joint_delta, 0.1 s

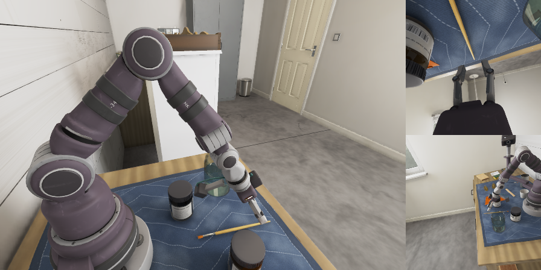R joints 3 39 -22 117 -12 -2 7, 305 -110 868, 44 -17 -88, 37 93 0, 35. Camera 51 -265 1217, 49 72 -49, 83 -56 0

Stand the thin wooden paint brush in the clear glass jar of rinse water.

R515566511452492480505500
